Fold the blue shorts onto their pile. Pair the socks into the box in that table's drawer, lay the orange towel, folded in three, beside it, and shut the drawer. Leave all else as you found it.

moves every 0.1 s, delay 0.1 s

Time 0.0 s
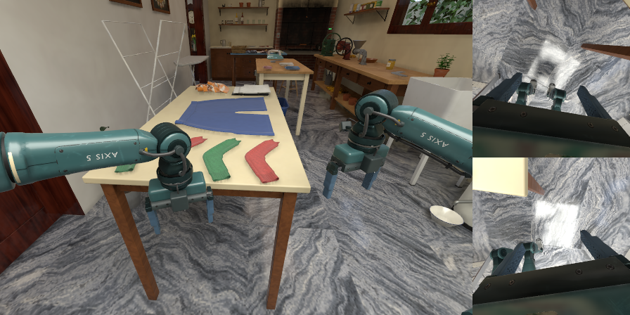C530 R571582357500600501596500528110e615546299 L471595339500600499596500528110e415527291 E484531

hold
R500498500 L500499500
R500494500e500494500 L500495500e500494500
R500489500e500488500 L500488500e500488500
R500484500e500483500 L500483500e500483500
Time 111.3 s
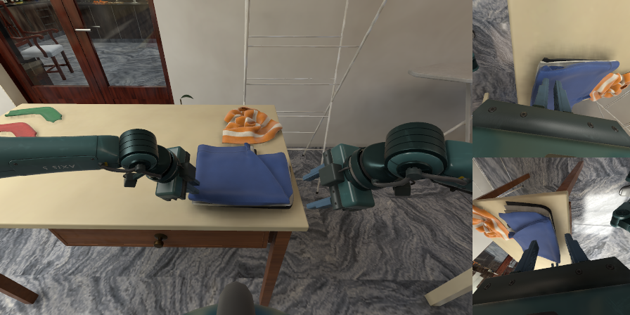C539 R541586331466585541499543410053e626546273 L475603348530588537500461592012e391538296 E500540

L500506500
L500505500
L500506500
L500506500500500501500
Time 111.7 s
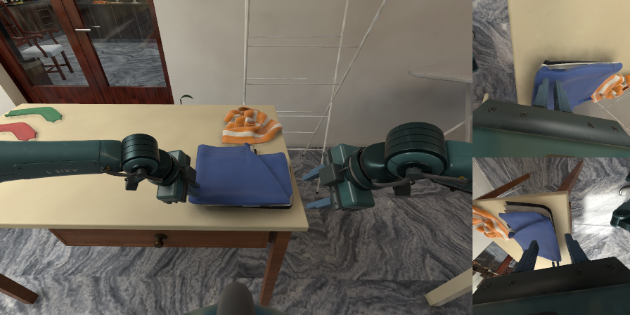C539 R541586331466585541499543410053e626546273 L475606347530588537501461592012e391539296 E500540

L500506500
L500506500
L500506500
L500506500
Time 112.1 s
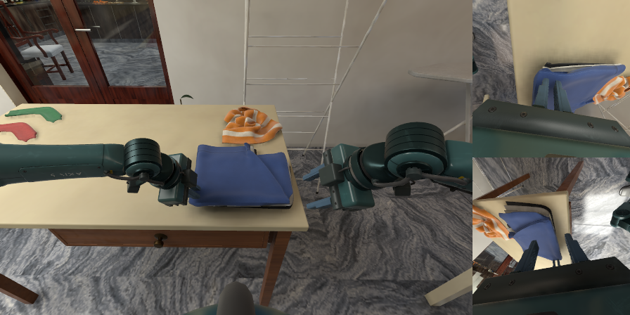C539 R541586331466585541499543410053e626546273 L475608347530588537501461592012e392540297 E500540

L500506500
L500500500
hold
hold
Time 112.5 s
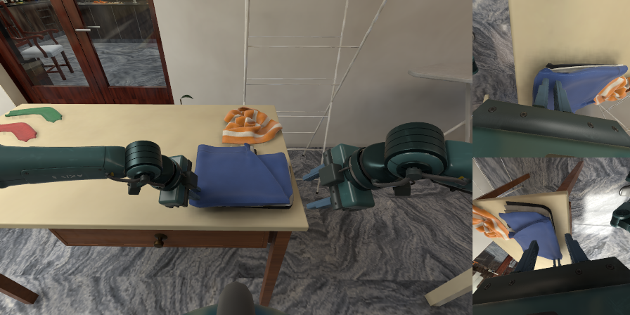C539 R541586331466585541499543410053e626546273 L475609347530588537501461592012e392541297 E500540

hold
hold
hold
L499491501499500500500
L498482501
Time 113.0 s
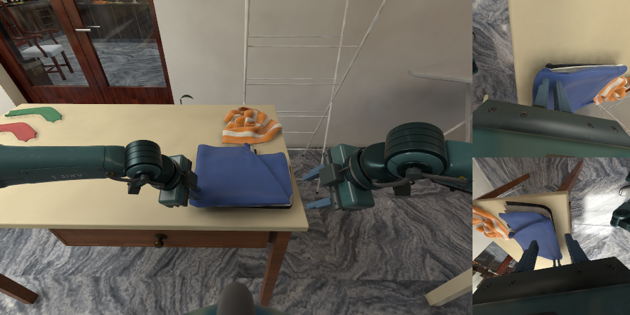C539 R541586331466585541499543410053e626546273 L475608347530588536501462592012e392540297 E500540

L497473500498500499500
L494468500496499500508
L491469503493496500500
L489474508491494500513
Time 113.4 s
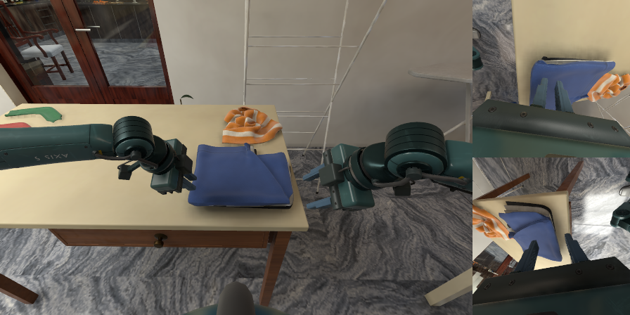C539 R541586331466585541499543410053e626546273 L473597348529590533500466594020e390536296 E500540

L485478514490493501500
L481480519490492501509
L477482525490492501500
L474485530491492501504
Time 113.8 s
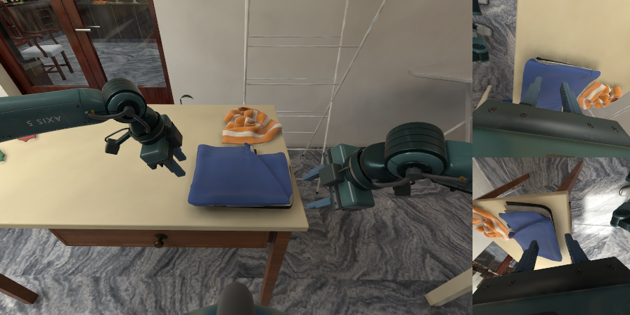C539 R541586331466585541499543410053e626546273 L466588354525594522489480597037e391531296 E500540

L477490528492493501500
L482495521494495501500
L490498511
hold
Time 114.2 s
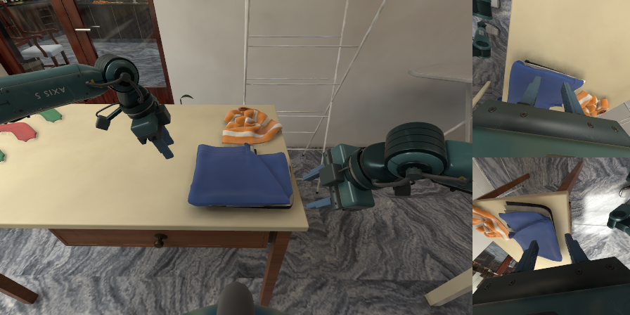C539 R541586331466585541499543410053e626546273 L457584365523596514481490598041e395530299 E500540

hold
hold
B501500499
B508502492
B521506480
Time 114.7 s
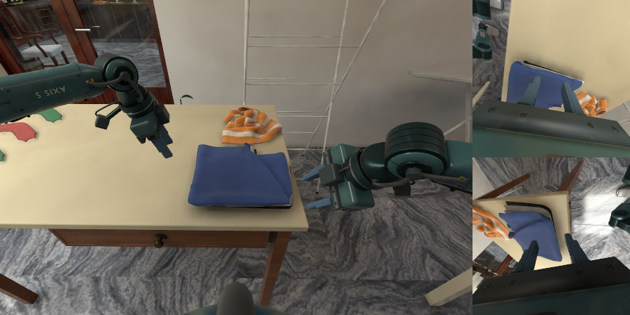C539 R541586332466585541499543410053e626546273 L457584365522596514481490598041e395530301 E500540

B536511467
B548514457
B554515450
B556514448
